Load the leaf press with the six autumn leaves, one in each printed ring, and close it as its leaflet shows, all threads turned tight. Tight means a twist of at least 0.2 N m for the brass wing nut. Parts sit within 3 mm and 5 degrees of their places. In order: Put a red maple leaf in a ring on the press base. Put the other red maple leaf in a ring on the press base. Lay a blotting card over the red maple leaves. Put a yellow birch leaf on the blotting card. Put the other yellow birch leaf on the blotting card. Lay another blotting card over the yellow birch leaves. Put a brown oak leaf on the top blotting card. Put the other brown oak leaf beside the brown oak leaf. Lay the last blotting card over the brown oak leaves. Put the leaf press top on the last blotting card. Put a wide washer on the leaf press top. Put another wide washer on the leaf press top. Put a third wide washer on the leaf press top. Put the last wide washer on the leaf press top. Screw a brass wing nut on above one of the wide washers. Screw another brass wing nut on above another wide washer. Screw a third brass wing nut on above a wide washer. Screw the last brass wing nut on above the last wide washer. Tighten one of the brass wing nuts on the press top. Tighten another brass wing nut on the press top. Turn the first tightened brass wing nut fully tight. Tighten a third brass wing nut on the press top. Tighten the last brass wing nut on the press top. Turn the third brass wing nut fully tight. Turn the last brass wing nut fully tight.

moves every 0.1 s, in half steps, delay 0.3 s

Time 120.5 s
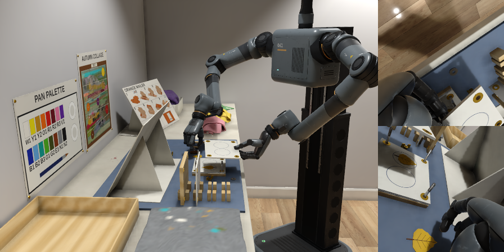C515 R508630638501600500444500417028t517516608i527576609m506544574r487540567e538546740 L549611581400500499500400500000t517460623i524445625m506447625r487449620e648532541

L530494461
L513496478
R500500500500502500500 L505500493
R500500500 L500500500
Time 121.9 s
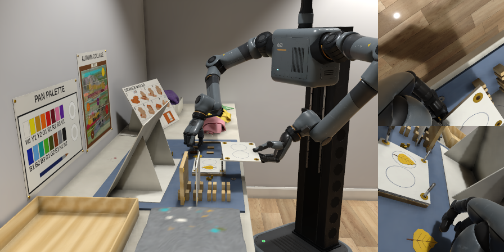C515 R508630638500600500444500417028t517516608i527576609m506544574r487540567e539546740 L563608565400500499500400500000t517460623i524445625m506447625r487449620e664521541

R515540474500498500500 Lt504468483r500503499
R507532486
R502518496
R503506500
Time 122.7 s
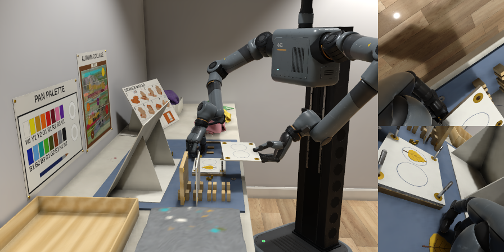C515 R510637633500600500445500417027t517516607i527576608m506544574r487540567e540552735 L563608565400500499500400500000t517460623i524445625m506447625r487448621e664521541

hold
Rt500504500i500495500
hold
Ri500496501
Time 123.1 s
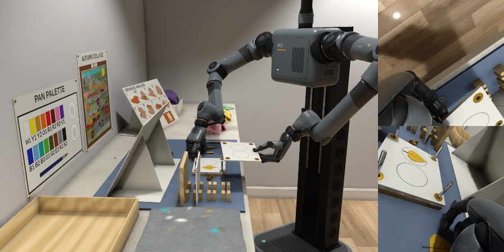C515 R510637633500600500445500417023t517520607i526574608m506544574r487540567e540553735 L563608565400500499500400500000t517460623i524445625m506447625r487448621e664521541

R500504503t501502501i500496501
Rt500502500i499496500
Rt500499500i500499500
Rt501502499i500498499m500500498r500500498
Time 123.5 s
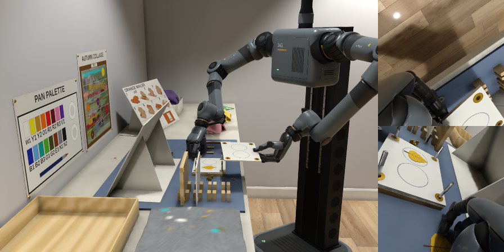C515 R510637633500600500445500417019t517521607i526571609m506544574r487540567e540553735 L563608565400500499500400500000t517460623i524445625m506447625r487448621e664521541

Rm500500497r500500497
Rt501503499i500497499
Rm500500497r500500497
hold
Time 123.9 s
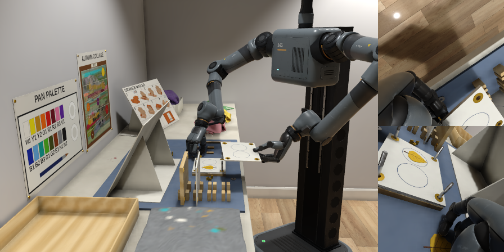C515 R510637633500600500445500417019t517521607i526570609m506544573r487540566e540553735 L563608565400500499500400500000t517460623i524445625m506447625r487448621e664521541

Rt500502500m500500497r500500497
hold
hold
Rm500500498r500501499
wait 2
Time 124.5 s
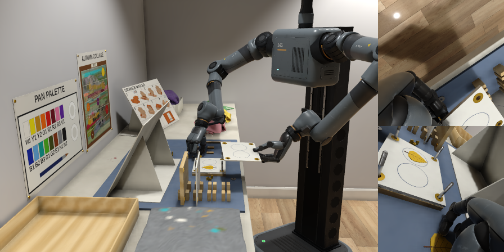C515 R510637633500600500445500417019t517522607i526570609m506544569r487540561e540553735 L563608565400500499500400500000t517460623i524445625m506447625r487448621e664521541

hold
hold
hold
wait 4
R500502503
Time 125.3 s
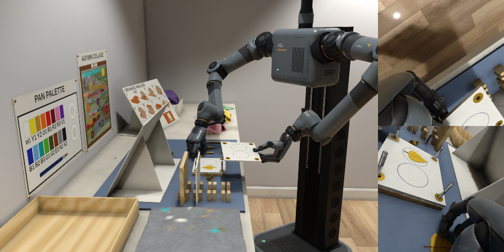C515 R510637633500600500445500417019t517522607i526570608m506544567r487541560e540553735 L563608565400500499500400500000t517460623i524445625m506447625r487448621e664521541

Re497494500
hold
hold
hold
hold
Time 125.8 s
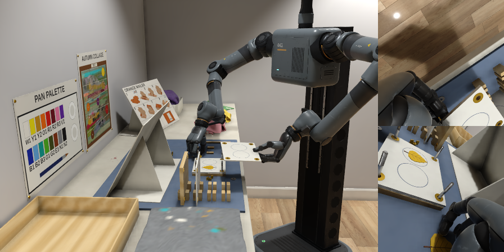C515 R511637633500600500445500417019t517522608i526570609m506544567r487541560e539552735 L563608565400500499500400500000t517460623i524445625m506447625r487448621e664521541

hold
R500498503
R500490503t501501500i500497500m500500501
R500476500m500500502r500500501
R503460495t500500499i500499500m500500503r500500502
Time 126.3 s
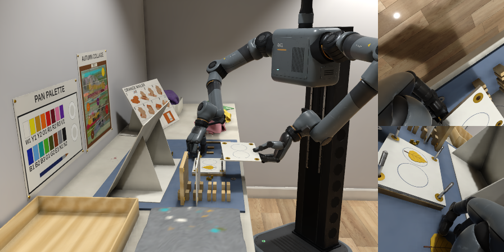C515 R511637633500600500445500417019t517522608i526570609m506544567r487541560e539552735 L563608565400500499500400500000t517460623i524445625m506447625r487448621e664521541

R510440478m500500503r500499503
R518426456m500500503
R528434428r500500502e476486457
R536456409500498500500e478500434
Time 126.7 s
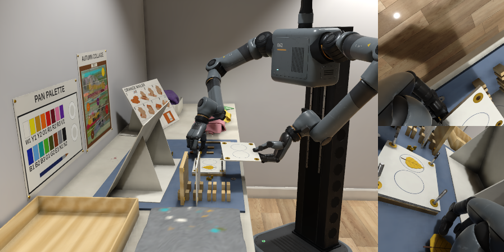C515 R511631633500600500445500417019t517521608i526570609m506544569r487541561e538549736 L563608565400500499500400500000t517460623i524445625m506447625r487448621e664521541

R536488404e488520418
R534514410e500532416
R528530431
R519536458
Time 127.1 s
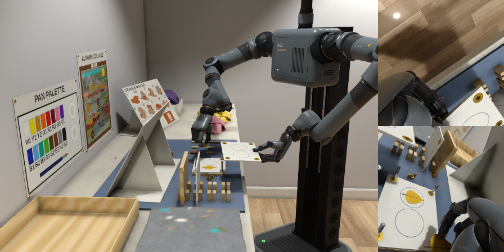C515 R518619614500600500445500416019t517521607i526570609m506544572r487541564e534548723 L563608565400500499500400500000t517460623i524445625m506447625r487448621e664521541

R508524482
R502508496
hold
hold
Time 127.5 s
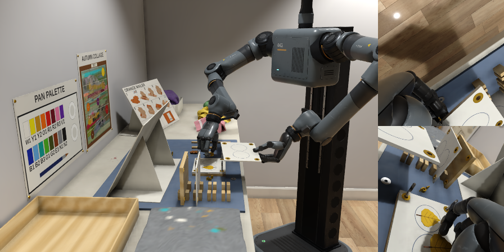C515 R523625604500600501446501416019t517521607i526570609m506544572r487541564e535553713 L563608565400500499500400500000t517460623i524445625m506447625r487448621e664521541

R500518500498504501500
R500536500498508501500
R500536500
R498524501
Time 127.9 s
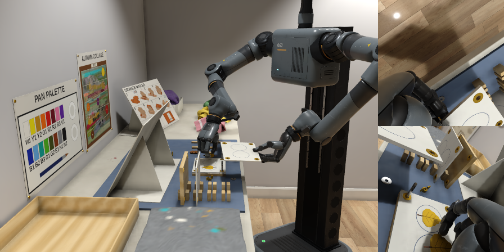C515 R522627604499600500445500417019t517521607i526570609m506544572r487541564e536555712 L563608565400500499500400500000t517460623i524445625m506447625r487448621e664521541

R501512502
hold
R500502500
hold
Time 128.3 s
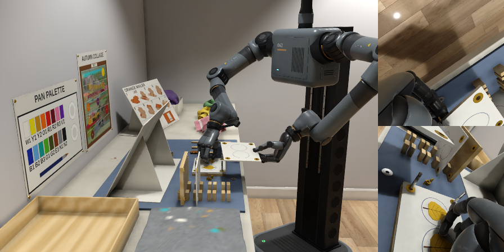C515 R522633604499600500443499418019t517521607i526570609m506544572r487541564e538558711 L563608565400500499500400500000t517460623i524445625m506447625r487448621e664521541

hold
hold
Rt500499500i500501500
Ri500502500
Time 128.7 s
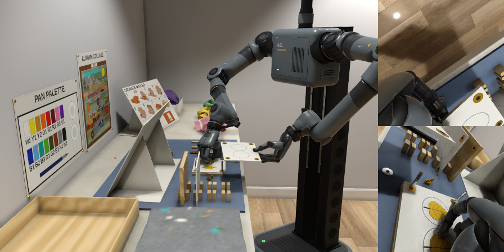C515 R522633604499600499443499418019t517521607i526570609m506544572r487541564e539559711 L563608565400500499500400500000t517460623i524445625m506447625r487448621e664521541

Rt500498500
hold
Ri500502501
Rt500499500
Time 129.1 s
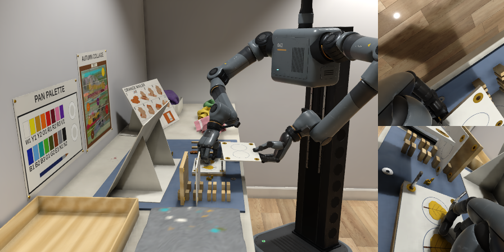C515 R522633604499600499443499418022t517519607i526571608m506544572r487541564e539559711 L563608565400500499500400500000t517460623i524445625m506447625r487448621e664521541

hold
Ri500502501
Rt500501500
R500498500t500499500i500505501
R500490500 Lt504469484i498523488r500504498
R498478501i500505500
R501458507i500501499m500500501r500500501
R506446519m500500502r500499502e482468526
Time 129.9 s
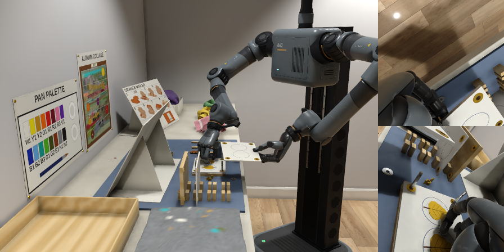C515 R522632604499600499443499418024t517519607i526574609m506544572r487541564e539559711 L563608565400500499500400500000t517460623i524445625m506447625r487448621e664521541

R516454552500496500500i500499500m500500503r500499502
R525472584502494499500r500500502
R529488602502492499500r500500501
R529496604502492499500t501499501 L497500505
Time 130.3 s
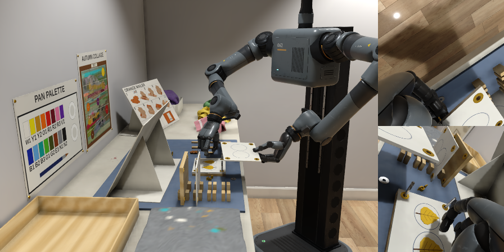C515 R523623607499600499443499418026t517518607i527576609m506544573r487540565e536555715 L563608565400500499500400500000t517460623i524446624m506447625r487449621e664521541

R529504604502492499500 L484502519
R530508603502492499500 L470506536
R530514603502494499500e533460588 L456510553
R527516603502494499500 L445510568
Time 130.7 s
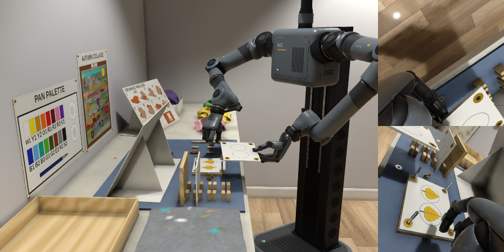C515 R529621631499600500448499415026t517517608i527576609m506544575r487540566e539547739 L561608566400500499500400500000t517460623i524446624m506447625r487449621e662522541

R526520599502492499500 L440512575
R527522593499492498500 L439512576
R521522574499494498500 L443512572
R516520552502496499500 L448510568
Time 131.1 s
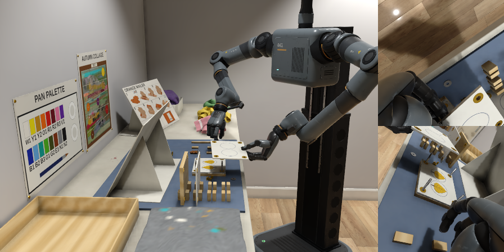C515 R535624653499600500452500412026t518517608i527576609m506544575r487540566e547539757 L550611580400500500500400500000t517460623i524446624m506447625r487449621e650531541

R508512528 L456508553e439526518
L469506537
L483502520
hold
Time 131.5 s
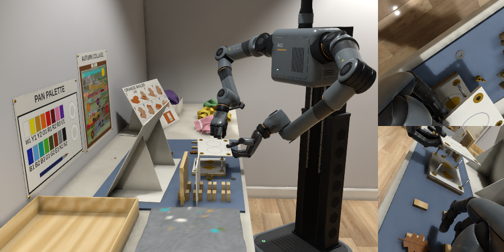C515 R539628665500600500455500411026t518517608i527576609m506544575r487540566e553535765 L539613594400500500500400501000t517460623i524446624m506447625r487449621e635540544

hold
hold
hold
hold
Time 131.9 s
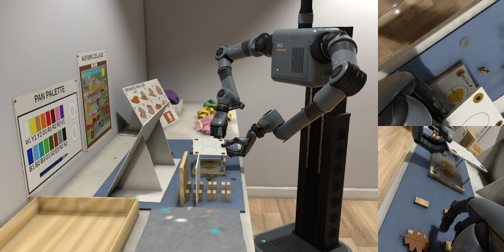C515 R539628665500600500455500411026t518517608i527576609m506544575r487540566e553535765 L537613596400500500500400500000t517460623i524446624m506447625r487449621e632541545

R511518488500508500500 L500502500499502498500
R522534476500514500500 L500504497496504495500
R519538479500510500500 L500506497493504495500
R509532489500504500500 L499504498493504495500
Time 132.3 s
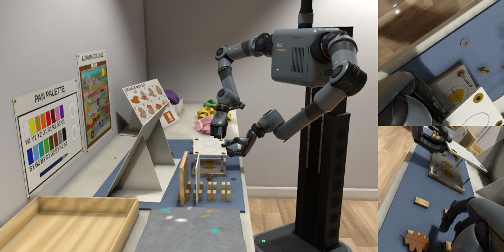C515 R539629664500600500453500412026t518517608i527576609m506544575r487540566e553537764 L537613596400500500500400501000t517460623i524446624m506447625r487449621e632541545

R505520496500502500500 L499504498495504494500
L500504500496504495500
L502506499495504497500
L500506497493504495500
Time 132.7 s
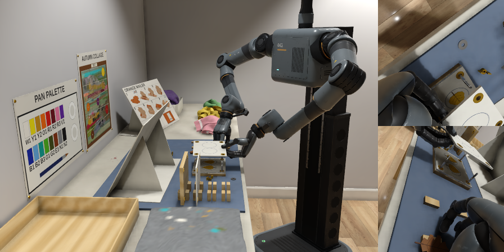C515 R542636661500600500449500414026t518517608i527576609m506544575r487540566e555545762 L537615596400505503496400505000t517460623i524446624m506447625r487449621e630539545

L500504497495504494500
L499506498495504494500
L499508498
L500512500497502497500
